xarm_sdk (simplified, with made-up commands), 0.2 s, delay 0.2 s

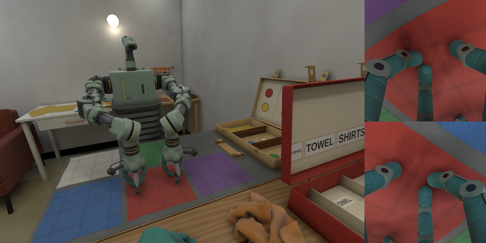R 641 -86 20, -2 0 -100, -100 0 2, 26, tips 0 -39 147, 10 6 147, -11 6 147. L 644 74 20, -2 0 -100, 100 0 -2, 26, tips 0 39 147, 10 -6 147, -10 -6 147. Base. Camera 1228 -94 484, -88 32 -34, 36 93 -3
right.set_servo_cartesian([641.4, -86.5, 19.9, 179.0, -0.2, -90.0])
right.set_gripper_position(157)
right.move_thumb(0.0, -39.3, 146.6)
right.move_index(10.4, 5.8, 146.7)
right.move_middle(-10.7, 5.9, 147.0)
left.set_servo_cartesian([643.6, 73.7, 20.1, -178.7, -0.1, 89.8])
left.set_gripper_position(156)
left.move_thumb(0.0, 39.2, 146.9)
left.move_index(10.4, -6.4, 146.6)
left.move_middle(-10.1, -5.9, 146.7)
base.move(0.0, 0.0, 0.0)

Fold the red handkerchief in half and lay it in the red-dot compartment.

right.set_servo_cartesian([641.3, -86.2, 11.9, 179.0, -0.2, -90.0])
right.set_gripper_position(156)
right.move_thumb(0.0, -39.4, 146.6)
right.move_index(10.3, 5.4, 147.2)
right.move_middle(-10.0, 5.7, 147.2)
left.set_servo_cartesian([643.8, 73.4, 12.7, -178.9, -0.1, 89.8])
left.set_gripper_position(153)
left.move_thumb(0.0, 39.3, 146.9)
left.move_index(10.2, -6.1, 146.5)
left.move_middle(-9.9, -5.7, 146.5)
